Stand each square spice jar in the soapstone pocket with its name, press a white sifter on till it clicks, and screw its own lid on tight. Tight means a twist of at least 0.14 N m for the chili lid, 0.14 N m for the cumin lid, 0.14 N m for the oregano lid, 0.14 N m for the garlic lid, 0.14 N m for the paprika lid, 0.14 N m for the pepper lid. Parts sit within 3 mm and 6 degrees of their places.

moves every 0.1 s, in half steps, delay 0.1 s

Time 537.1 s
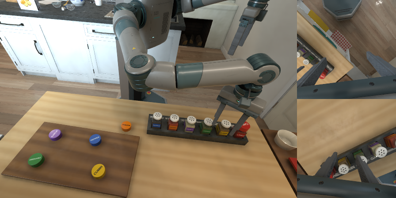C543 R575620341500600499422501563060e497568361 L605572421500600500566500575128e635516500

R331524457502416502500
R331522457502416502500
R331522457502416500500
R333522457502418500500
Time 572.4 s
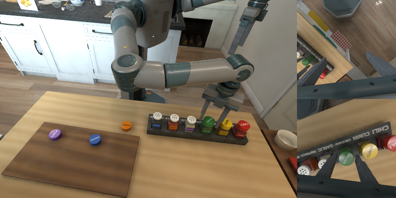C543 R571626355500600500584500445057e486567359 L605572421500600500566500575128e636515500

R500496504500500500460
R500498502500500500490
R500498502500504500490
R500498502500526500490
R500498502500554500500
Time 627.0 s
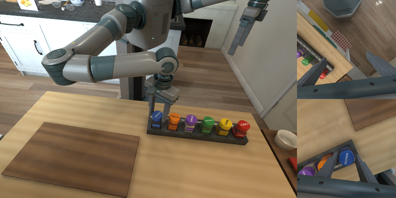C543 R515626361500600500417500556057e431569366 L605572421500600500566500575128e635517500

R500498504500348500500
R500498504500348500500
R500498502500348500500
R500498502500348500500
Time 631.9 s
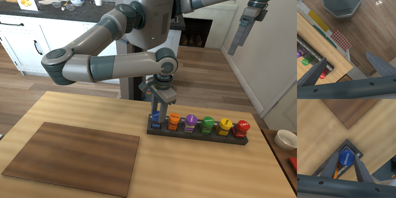C543 R515626361500600500451500587046e431569366 L605572421500600500566500575128e635517500

hold
R500498502500500500500
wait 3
R500498502500500500514
hold
hold
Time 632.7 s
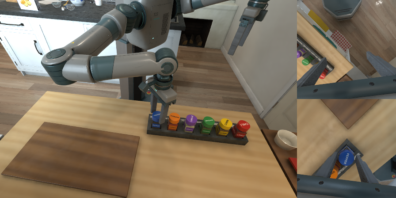C543 R515626361500600500451500587060e431569366 L605572421500600500566500575128e635517500

hold
R500492504
R500476504
R500454506
R498422510
R494398516
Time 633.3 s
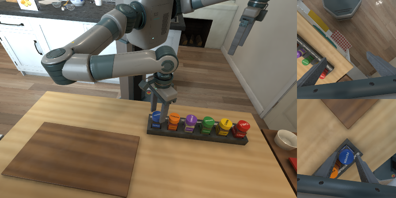C543 R515624361500600500451500587060e431568366 L605572421500600500566500575128e635517500

R487392532
R481402545
R479424547
R481448541
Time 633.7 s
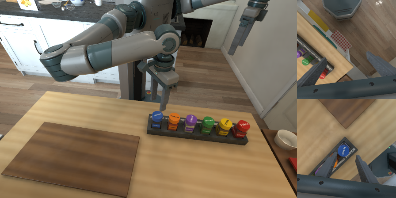C543 R514608365500600500451500587060e432564365 L605572421500600500566500575128e635517500

R489470526
R494486516
hold
hold
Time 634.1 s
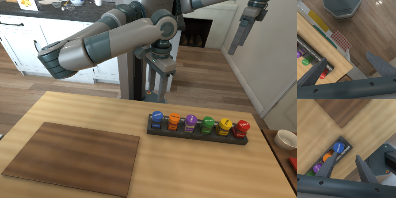C543 R512602370500600500451500587060e432562365 L605572421500600500566500575128e635517500

hold
hold
hold
hold
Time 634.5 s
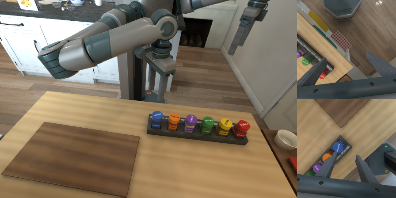C543 R512602370500600500451500587060e432562365 L605572421500600500566500575128e635517500

hold
hold
hold
hold
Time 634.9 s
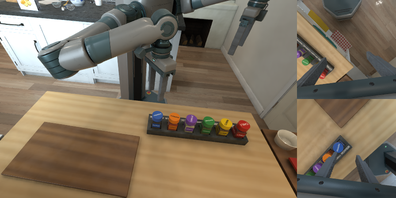C543 R512602370500600500451500587060e432562365 L605572421500600500566500575128e635517500

done
